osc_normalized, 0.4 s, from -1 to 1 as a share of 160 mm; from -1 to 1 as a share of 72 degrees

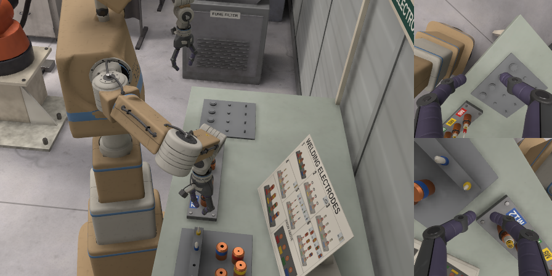R 263 -381 109, 0 1 -100, -50 87 1, 20, tips 0 -19 146, 0 18 147. L 309 298 221, 0 0 -100, 89 45 0, 49, tips 0 33 146, 0 -33 147. Base. Camera 69 -1307 1245, 16 73 -66, 98 -19 4

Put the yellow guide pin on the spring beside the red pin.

[-0.070, -0.213, -0.066, -0.005, -0.001, 0.000, 0.68, 0.000, 0.000, 0.000, 0.000, 0.000, 0.000, 0.000, 0.000, 0.000, 0.000, 0.000, 0.000, 0.21, 0.000, 0.000, 0.000, 0.000, 0.000, 0.000, 0.000, 0.000, 0.000]
